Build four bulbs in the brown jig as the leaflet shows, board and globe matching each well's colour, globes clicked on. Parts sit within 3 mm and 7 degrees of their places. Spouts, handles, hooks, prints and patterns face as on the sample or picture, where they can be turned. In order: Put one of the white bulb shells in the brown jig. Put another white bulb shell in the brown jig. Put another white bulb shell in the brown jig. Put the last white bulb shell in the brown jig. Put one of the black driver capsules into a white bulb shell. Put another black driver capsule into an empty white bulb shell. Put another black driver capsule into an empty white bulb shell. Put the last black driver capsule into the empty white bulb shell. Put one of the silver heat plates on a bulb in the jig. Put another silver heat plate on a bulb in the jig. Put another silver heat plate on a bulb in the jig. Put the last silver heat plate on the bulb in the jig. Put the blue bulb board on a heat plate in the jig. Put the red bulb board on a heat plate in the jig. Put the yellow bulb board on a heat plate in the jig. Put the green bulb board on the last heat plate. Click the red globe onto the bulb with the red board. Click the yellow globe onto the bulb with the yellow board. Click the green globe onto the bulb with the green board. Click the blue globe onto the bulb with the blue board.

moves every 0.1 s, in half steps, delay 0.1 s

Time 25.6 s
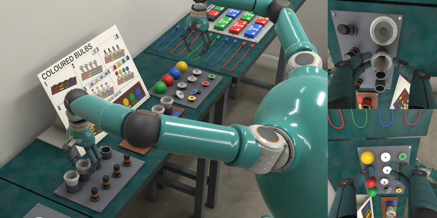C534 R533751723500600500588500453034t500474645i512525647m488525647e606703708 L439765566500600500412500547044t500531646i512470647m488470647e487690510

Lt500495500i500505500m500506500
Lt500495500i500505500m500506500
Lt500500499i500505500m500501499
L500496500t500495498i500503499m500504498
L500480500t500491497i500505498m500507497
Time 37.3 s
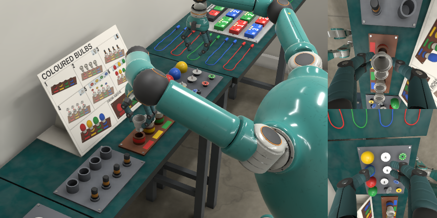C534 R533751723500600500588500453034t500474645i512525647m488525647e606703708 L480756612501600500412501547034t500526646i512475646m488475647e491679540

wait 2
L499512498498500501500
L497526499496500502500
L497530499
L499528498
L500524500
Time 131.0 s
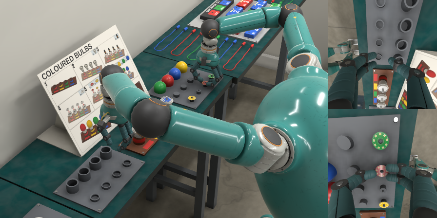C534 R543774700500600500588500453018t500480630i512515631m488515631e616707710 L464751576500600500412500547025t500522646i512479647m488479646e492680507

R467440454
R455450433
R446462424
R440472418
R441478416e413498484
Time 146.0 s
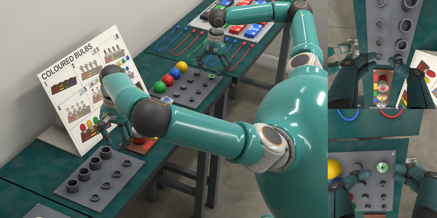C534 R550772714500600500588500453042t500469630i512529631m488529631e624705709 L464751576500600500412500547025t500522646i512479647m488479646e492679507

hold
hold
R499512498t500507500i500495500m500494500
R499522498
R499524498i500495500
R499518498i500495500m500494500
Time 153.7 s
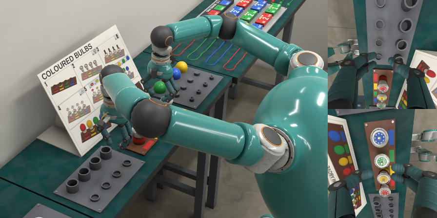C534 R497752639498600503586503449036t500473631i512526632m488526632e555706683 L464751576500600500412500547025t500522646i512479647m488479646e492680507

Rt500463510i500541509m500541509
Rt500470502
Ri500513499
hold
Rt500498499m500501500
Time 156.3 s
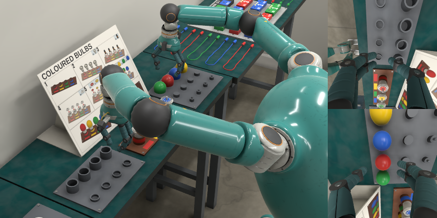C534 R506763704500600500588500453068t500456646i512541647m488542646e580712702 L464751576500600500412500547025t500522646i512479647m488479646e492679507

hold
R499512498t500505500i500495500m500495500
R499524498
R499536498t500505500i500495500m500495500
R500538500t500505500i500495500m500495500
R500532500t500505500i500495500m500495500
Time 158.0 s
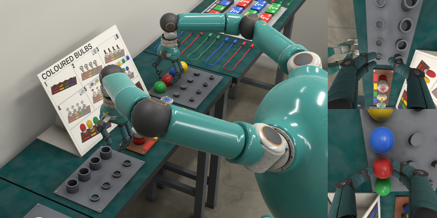C534 R505771704500600500588500453039t500472645i512527647m488528647e580715703 L464751576500600500412500547025t500522646i512479647m488479646e492680507

R494424474e489466492
R484438443
R477458415
R471470400
R470478396t500516495i500487496m500486496
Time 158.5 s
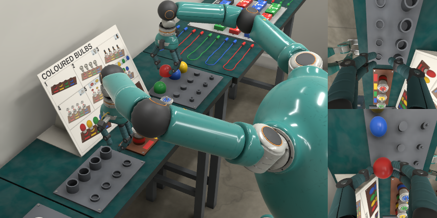C534 R503755692500600501588500453038t500472645i512527647m488528647e576708700 L464751576500600500412500547025t500522646i512479647m488479646e492680507

R470482396498500501500t500515496m500487497e453490470
R470486396e451488465
R470488396i500487497e451490462
R469490395
R471494396
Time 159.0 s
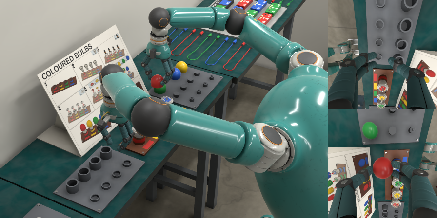C534 R494750661500600500588500453038t500472645i512527646m488528647e560705688 L464751576500600499412500547025t500522646i512479647m488479646e492680507

R469490395
R471496398
R470498396e448490434
R469500395
R471502398
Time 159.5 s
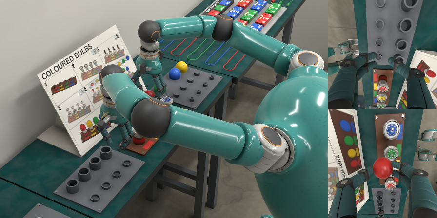C534 R487749636500600501588500453038t500472645i512527647m488528647e549704675 L464751576500600500412500547025t500522646i512479647m488479646e492680507

R473510404
R476512418498498501500
R483518446
R491520473
R498516492
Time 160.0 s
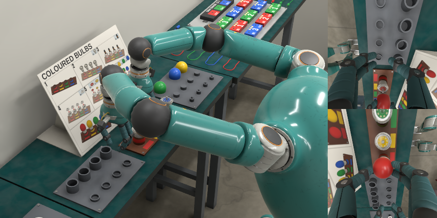C534 R481751613500600500589500453038t500472645i512527647m488528647e539705657 L464751576500600500412500547025t500522646i512479647m488479646e492680507

hold
R500502500
hold
hold
hold
R500510500
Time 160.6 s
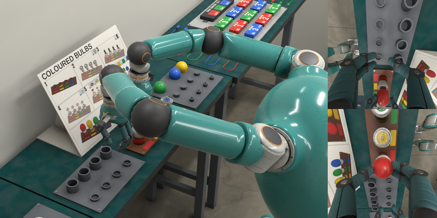C534 R480753611500600500589500453038t500472645i512527647m488528647e539706657 L464751576500600500412500547025t500522646i512479647m488479646e492680507

R502520499
R502524499e499506503
R500522500
R500522500
R500524500
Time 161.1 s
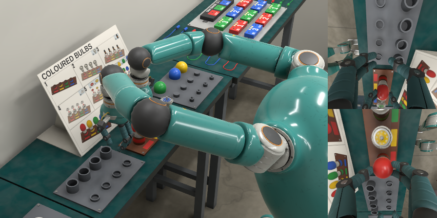C534 R481758611499600500589500454038t500472645i512527647m488528647e539708657 L464751576500600500412500547025t500522646i512479647m488479646e492680507

R500528500t500517495i500487496m500486496
R500534500t500519494i500485496m500485496
R498534501t500522493i500484496m500484496
R498530501t500523492
R498516501
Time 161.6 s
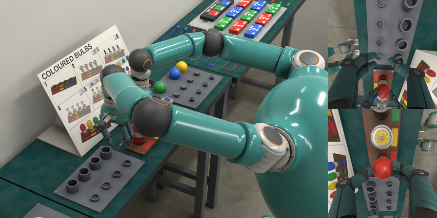C534 R481759611499600499588501453038t500472645i512527645m488527646e539709658 L464751576500600500412500547025t500522646i512479647m488479646e492680507

R500500500m500483496
R500494500
R500490500
R500490500
R500494500t500516496i500487497m500487497
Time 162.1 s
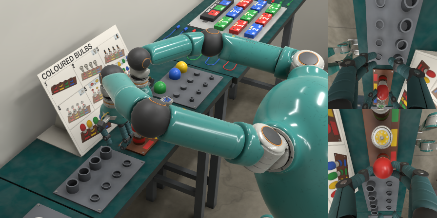C534 R481758611500600500589500454038t500472645i512527646m488528646e539709657 L464751576500600500412500547025t500522646i512479647m488479646e492680507

Rt500515496
hold
hold
R500506500t500508498i500494499m500494499
R500510500t500501500i500500501m500500501
R500510500t500499500i500502500m500502500
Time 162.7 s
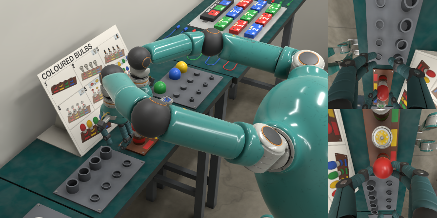C534 R481758611500600500589500453039t500472645i512527646m488528646e539708657 L464751576500600500412500547025t500522646i512479647m488479646e492680507

Rt500497500i500502500m500502500
Rt500497499i500504499m500504499
Rt500492500i500508500m500508500
Rt500488500i500512500m500512500
R500496500
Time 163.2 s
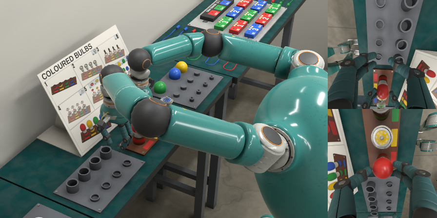C534 R481759611500600500589500453049t500467645i512532646m488533646e539709657 L464751576500600500412500547025t500522646i512479647m488479646e492680507

R500480500
R500458500
R500430500e501458488
R503414505e503450489
R514432536e514464520
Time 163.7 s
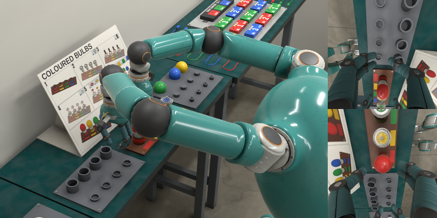C534 R481750611500600500589500454068t500457645i512541647m488542647e539704656 L464751576500600500412500547025t500522646i512479647m488479646e492680507

R525462570e528480555
R532488594
R533500600
R536508601
R537510603
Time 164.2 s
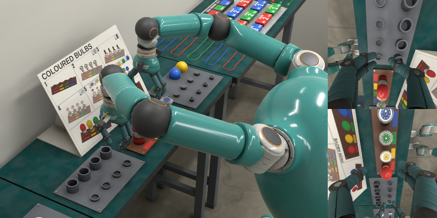C534 R487741630499600500589501454068t500457645i512542647m488542647e547700670 L464751576500600500412500547025t500522646i512479647m488479646e492680507

R535512603e554506567
R535514603e556504561
R536514601e558506556
R536516601
R536516601502500499500
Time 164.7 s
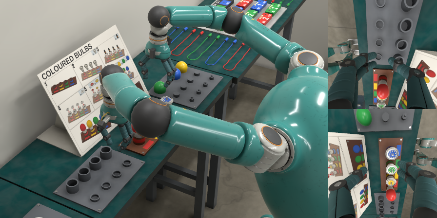C534 R496744658499600499589500453068t500457645i512542647m488542647e562703689 L464751576500600500412500547025t500522646i512479647m488479646e492680507

R535516603
R535516603
R536518601
R536518601e552504527
R536518601e547500521
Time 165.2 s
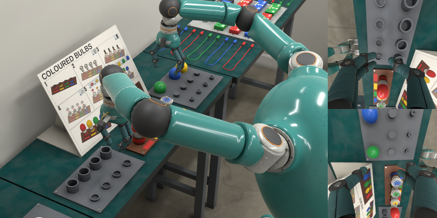C534 R505748685500600500589500453068t500457645i512542647m488542647e577706700 L464751576500600500412500547025t500522646i512479647m488479646e492680507

R534520602e543504518
R536524601e538508517
R533524600
R534526597
R532532589
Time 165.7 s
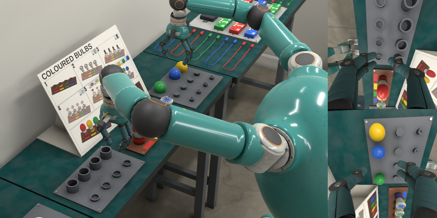C534 R514754713500600499589500453068t500457645i512542647m488542647e587708705 L464751576500600500412500547025t500522646i512479647m488479646e492680507

R527532578
R517530552
R507526523
R502516508
R501506502
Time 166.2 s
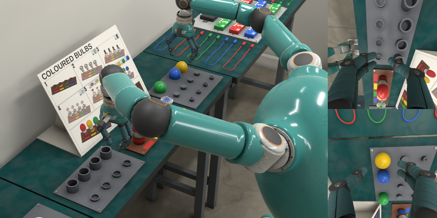C534 R520762730500600499589500453068t500457645i512542647m488542647e590711706 L464751576500600500412500547025t500522646i512479647m488479646e492680507

hold
hold
hold
R500512500t500505500i500495500m500495500
R500524500
R499534498t500505500i500495500m500495500
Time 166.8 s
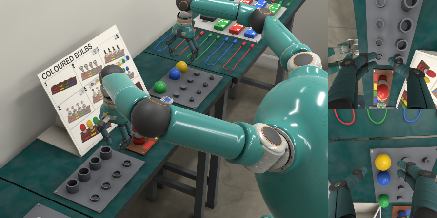C534 R520764730500600500589500453067t500457645i512541647m488542647e591712706 L464751576500600500412500547025t500522646i512479647m488479646e492680507

R499538498t500505500i500495500m500495500
R500532500t500505500i500495500m500495500
R501522502t500505500i500495500m500495500e504500500
Rt500505500i500495500m500495500
Rt500505500i500495500m500495500
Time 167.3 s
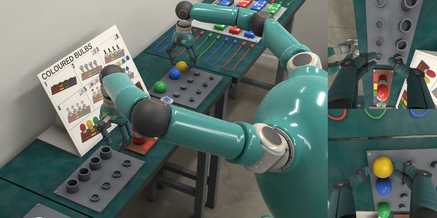C534 R520772730500600500589500454051t500465645i512533647m488534647e591715707 L464751576500600500412500547025t500522646i512479647m488479646e492680507

Rt500505500i500495500m500495500
Rt500505500i500495500m500495500
Rt500501500i500495500m500495500
Rt500504499i500497499m500497499
R500498500t500513497i500491498m500491498
R500482500t500521493i500486496m500486496
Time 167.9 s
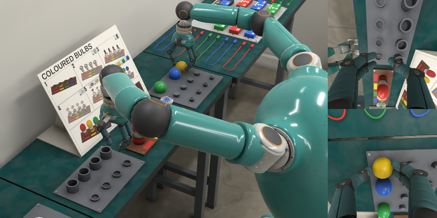C534 R520772730500600500589500453041t500470646i512527647m488528647e591714707 L464751576500600500412500547025t500522646i512479647m488479646e492680507

R498460496t500522492i500484495m500484495
R496436488t500520494i500485496
R493422472t500515496i500487497m500487497
R482436442
R472458413
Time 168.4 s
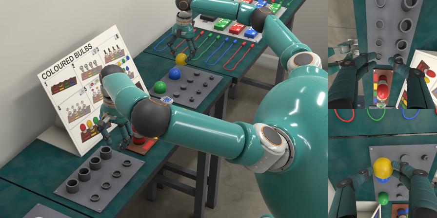C534 R519760727500600500588500453038t500472645i512527647m488528647e591710706 L464751576500600500412500547025t500522646i512479647m488479646e492680507

R466474398i500488497
R467480396e473488491
R468484397e469490489
R467486396e464494487
R467490396e458496483
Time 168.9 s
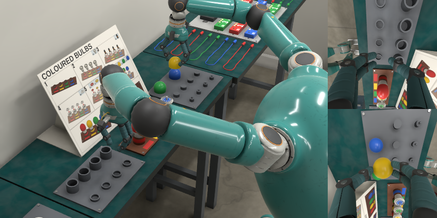C534 R511752701500600500589501453038t500472645i512527647m488528647e585707704 L464751576500600500412500547025t500522646i512479647m488479646e492679507

R464488395e452494477
R467490396e449494474
R467492396
R467496396
R467496396
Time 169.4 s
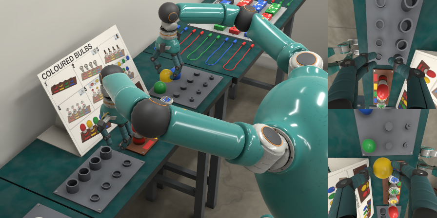C534 R503749673500600501588500453038t500472645i512527647m488528647e572705697 L464751576500600500412500547025t500522646i512479647m488479646e492680507

R467496396
R465498397e443492450
R465502397
R468504397498500501500
R469508404
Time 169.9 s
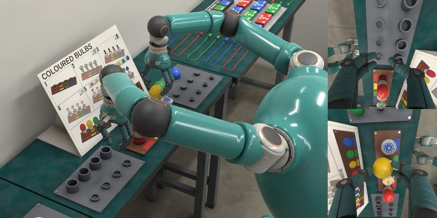C534 R494748644500600501589500453038t500472645i512527647m488528647e556705684 L464751576500600500412500547025t500522646i512479647m488479646e492680507

R473512417
R483518446
R491520473
R495514491
R499506498
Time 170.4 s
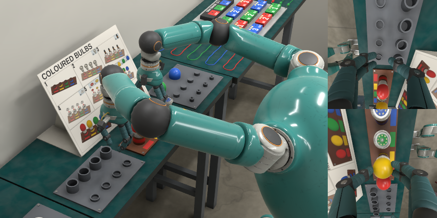C534 R489752626500600500588500453038t500472645i512527647m488528647e546707672 L464751576500600500412500547025t500522646i512479647m488479646e492680507

R500502500
hold
hold
R501510502
R504522503e504506507
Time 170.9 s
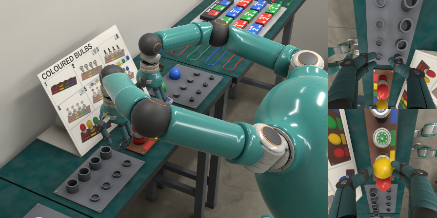C534 R488753626499600500588501453038t500472645i512527647m488528647e546707672 L464751576500600500412500547025t500522646i512479647m488479646e492680507

R503524501e503506505
R500520500
R500522500
R500524500
R500528500t500516495i500487496m500486496
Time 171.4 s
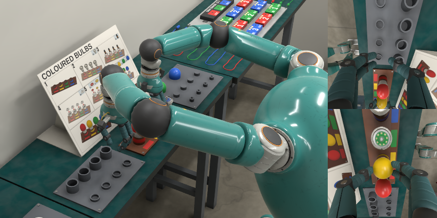C534 R489758626499600500588501453038t500472645i512527646m488528647e547709673 L464751576500600500412500547025t500522646i512479647m488479646e492680507

R500534500t500519494i500485496m500485496
R500534500t500521493i500484496m500483496
R500530500t500522493i500484496m500483496
R500516500
R500502500
R500494500
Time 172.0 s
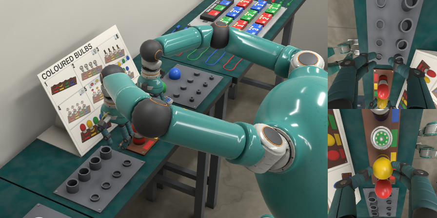C534 R489759626499600500588501453037t500472645i512526646m488527646e547710673 L464751576500600500412500547025t500522646i512479647m488479646e492680507

R500490500
R500490500t500519494i500485496m500484496
R500494500t500515496i500488497m500487497
hold
hold
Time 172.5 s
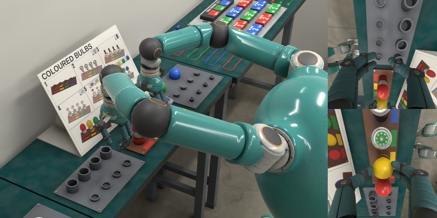C534 R489757626499600500588501453038t500472645i512527646m488528646e546709672 L464751576500600500412500547025t500522646i512479647m488479646e492680507

hold
R500506500t500508498i500494499m500493499
R500512500t500501500i500499500m500500501
Rt500499500i500501500m500501500
Rt500497500i500503500m500502500
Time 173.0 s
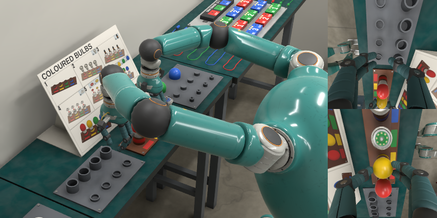C534 R489759626499600500588501453040t500471645i512527646m488529647e546710673 L464751576500600500412500547025t500522646i512479647m488479646e492680507

Rt500496500i500504500m500504500
Rt500492500i500508500m500508500
Rt500488500i500512500m500512500
hold
Ri500507500
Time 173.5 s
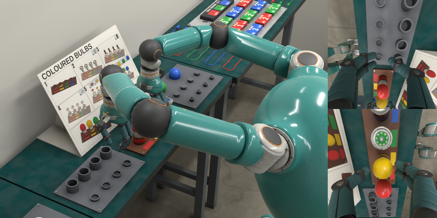C534 R489759626499600500588501453060t500460645i512537647m488538647e546710673 L464751576500600500412500547025t500522646i512479647m488479646e492680507

hold
R500488500
R500468500
R500440500
R500416500e501448488
